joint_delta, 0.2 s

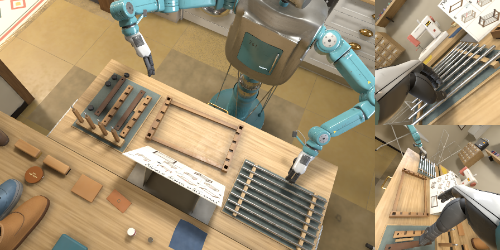R joints 100 44 -58 50 101 -98 -53, 571 -350 352, 0 0 -100, 42 91 0, 96, tips 15 -12 123, 21 106 124, 4 106 125. L joints 58 74 -74 104 25 -38 67, 542 411 82, 27 3 -96, -96 -9 -27, 20, tips 15 -29 124, 21 -64 126, 4 -64 125. Torso joints 343. Base. Camera 1100 150 1271, -38 -20 -90, -55 84 5

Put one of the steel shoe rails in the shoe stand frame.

R501500500501500499502500t500500500 L494495483482467520529501t500500500i500500500m500500500 B500500500
